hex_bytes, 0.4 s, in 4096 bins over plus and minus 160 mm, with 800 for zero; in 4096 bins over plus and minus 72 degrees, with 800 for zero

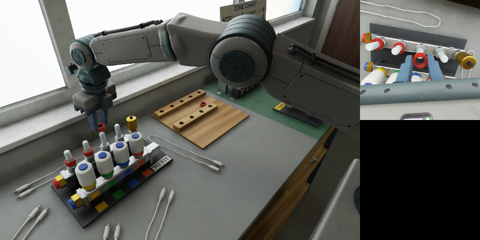R -239 402 548, -13 99 7, 47 0 88, 27. Base. Camera 571, 0 58 82, 100 0 0

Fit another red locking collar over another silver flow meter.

8017F684080F7FB7F8C8C800800800
